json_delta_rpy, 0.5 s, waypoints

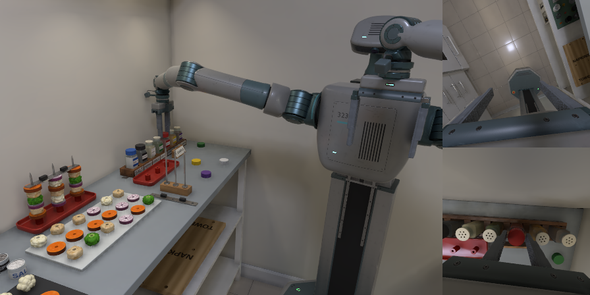R 115 -932 109, 0 0 -100, -98 -20 0, 51. L 349 94 329, 0 0 -100, 0 -100 0, 128. Base. Camera 1161 207 563, -76 -56 -32, -60 80 2

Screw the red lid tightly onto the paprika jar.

{"right": {"position": {"x": 0.1, "y": 0.6, "z": 0.1}, "rotation": {"roll": 0.2, "pitch": -0.1, "yaw": 67.4}}, "left": {"position": {"x": 0.0, "y": 0.0, "z": 0.1}}}
